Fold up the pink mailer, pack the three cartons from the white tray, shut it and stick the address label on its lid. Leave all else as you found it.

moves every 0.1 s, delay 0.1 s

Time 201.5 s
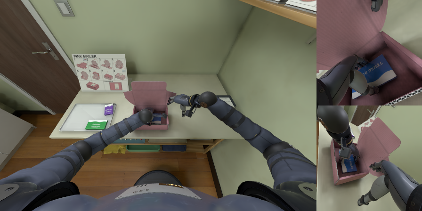C552 R529632346489599509429486569096t515488623i521606624m504606625r488606622l472605602e612602275 L489664349500600500500500400079t516498625i521404627m504404625r487403622l472406607e420617280 E500552

Lt500502500i500498500m500497500r500497500l500498499
Lt500502500i500498500m500496500r500497500l500498499
Lt500506500i500496499m500494500r500494500l500494497
Lt500507500i500495499m500497500r500497500l500492496
Li500495499l500495497
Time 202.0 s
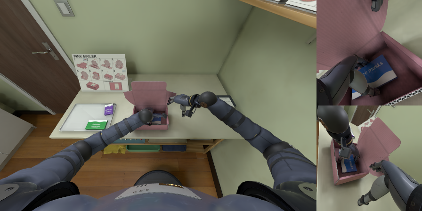C552 R529632346489599509429486569096t515488623i521606624m504606625r488606622l472605602e612602275 L489664349500600500500500400089t515503624i521400626m504399625r487399622l472402606e420617280 E500552

Li500498500l500499500
Li500502501
hold
hold
L500494499
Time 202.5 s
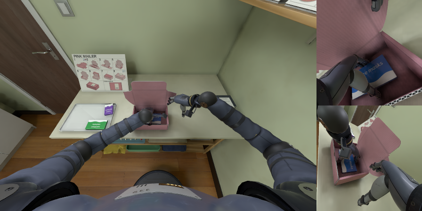C552 R529632346489599509429486569096t515488623i521606624m504606625r488606622l472605602e612602275 L489664349500600500500500400096t515509624i521398626m504398625r487398622l472398604e420617280 E500552

L500477498
L500463497
L500458496
L497461493t500495500i500503499m500505500r500503499l500503502e494491509
L486469490i500506499l500506503e485491504
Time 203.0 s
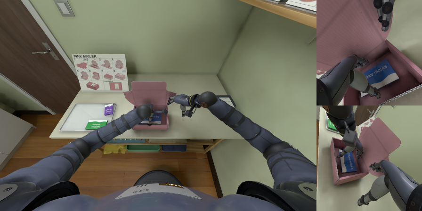C552 R529632346489599509429486569096t515488623i521606624m504606625r488606622l472605602e612602275 L489650348500600500500500400095t515509624i521400626m504398625r487398622l472398604e419615283 E500552

L474479490t499495500i500502499m500505500r500504500l500503502
L461490493t499499500m500501500r500505500l500503501
L453497496t500490501i500504501m500504500
L450500497t500498500i500502500m500501500
L450500497t500490501i500506501m500503500e459481477
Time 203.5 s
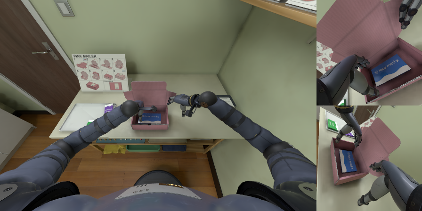C552 R529631346489599509429486569096t515488623i521606624m504606625r488606622l472605602e612602275 L473640343500600500500500400082t515501625i521404625m504404625r487405621l473405607e405610278 E500552

L450500497t500501500i500499500m500501500e460478476
L450500497t500503499l500502501e463477474
L450500497t500505499i500498499e465475474
L450500498l500501501e468472474
L450500498l500499500e471470475
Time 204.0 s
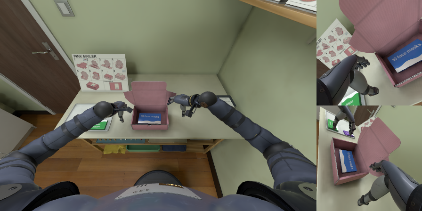C552 R529631346489599509429486569096t515488623i521606624m504606625r488606622l472605602e612602275 L445640342500600500500500400078t515499624i521406626m504406625r487405621l473406607e384598265 E500552

L450502497l500498499e474468475
L451505496e477468476
L452507495
L452510494l499498499
L452513493
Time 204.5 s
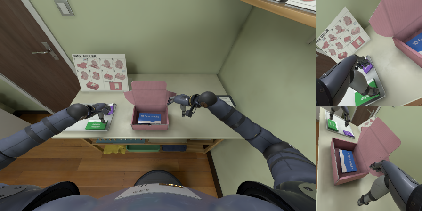C552 R529631346489599509429486569096t515488623i521606624m504606625r488606622l472605602e612602275 L418642340500600500500500400079t515500624i521406625m504406625r487405621l473407608e370581251 E500552

L453515492
L461513493
L479507496
L494502499
hold
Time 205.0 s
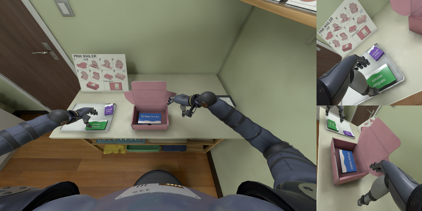C552 R529631346489599509429486569096t515488623i521606624m504606625r488606622l472605602e612602275 L397648337500600500500500400079t515500624i521406625m504406625r487405621l473408608e366569245 E500552

hold
hold
hold
hold
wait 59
L501516502t500502500i500499500m500498500r500499500l499495498
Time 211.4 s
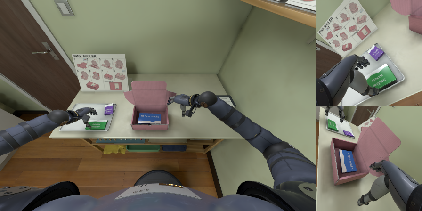C552 R529631346489599509429486569096t515488623i521606624m504606625r488606622l472605602e612602275 L397648337500600500500500400079t515500624i521406625m504406625r487405621l473408608e366569245 E500552

L502530504
L501530503i500499500m500499500
L500520502
L500510505
L500503510
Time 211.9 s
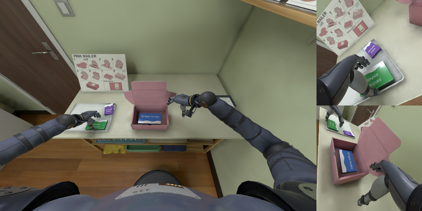C552 R529631346489599509429486569096t515488623i521606624m504606625r488606622l472605602e612602275 L398660338500600500500500400082t515502624i521405625m504404625r487404621l473405607e368578246 E500552

L501500512
L501501511
L500505504
L499509496
L500507495
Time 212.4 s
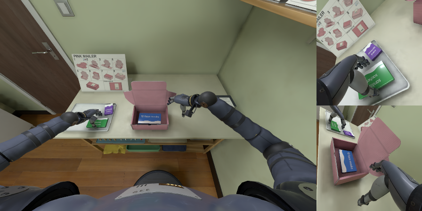C552 R529631346489599509429486569096t515488623i521606624m504606625r488606622l472605602e612602275 L397661343500600500500500400083t515502624i521405625m504404625r487404621l473405607e370583249 E500552

hold
hold
Lt500496500i500505500m500504500r500505500l500505502
Lt500488500i500513500m500512500r500512500l500512502
Lt500488500i500513500m500512500r500512500l500512502
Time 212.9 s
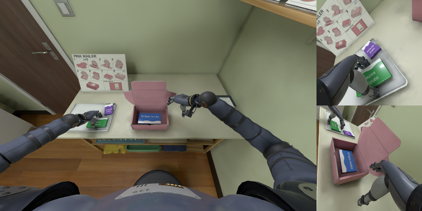C552 R529631346489599509429486569096t515488623i521606624m504606625r488606622l472605602e612602275 L397663342500600500500500400077t515499624i521408625m504407625r487408621l473408608e370583248 E500552

Lt500489500i500506500m500512500r500506500l500505500
Lt500494500m500498500r500501500l500499500
Lt501482500i500508500m500499500r500502500
Lt501471497i500514499m500503499r500503500
Lt501470496i500516499m500506499
Lt501470496i500518499m500508499l500502500
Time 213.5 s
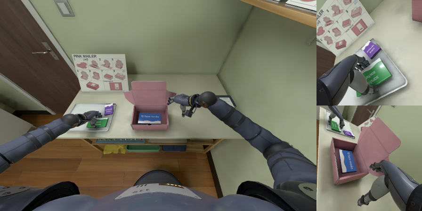C552 R529631346489599509429486569096t515488623i521606624m504606625r488606622l472605602e612602275 L397663342500600500500500400064t515493625i521414625m504413625r487414622l473416610e370583248 E500552

Li500519498
Lr501504500
hold
L500498500
L500486500
L500474500
L500480499
L501493499
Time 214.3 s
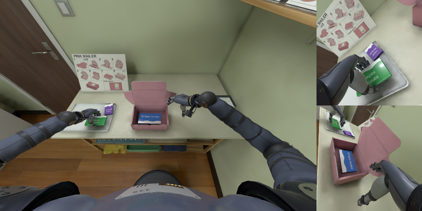C552 R529631346489599509429486569096t515488623i521606624m504606625r488606622l472605602e612602275 L397656342500600500500500400063t516493625i521414625m504414625r488414622l473418610e369580248 E500552

hold
hold
hold
hold
hold
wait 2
